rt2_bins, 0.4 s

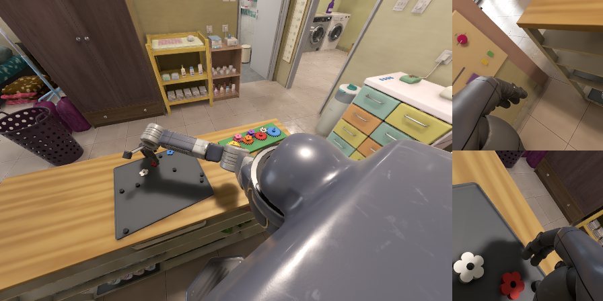R 655 -180 850, 0 0 -100, 100 2 0, 58, tips 15 10 124, 24 83 125, 6 83 125, -10 40 66, -22 39 60. L 331 410 875, 0 0 -100, -87 -50 0, 96, tips 15 12 123, 21 -106 124, 4 -106 125, -13 -107 122, -28 -104 102. Base. Head -50 48. Camera 84 -60 1421, 43 -51 -74, -76 -65 0

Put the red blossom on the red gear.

0 129 128 110 128 128 128 139 128 134 128 128 120 128 128 121 128 128 128 128 128 128 128 128 128 128 128 128 128 0 128 128 128 128 128 128 128 128 128 128 128 128 128 128 128 128 128 128 128 128
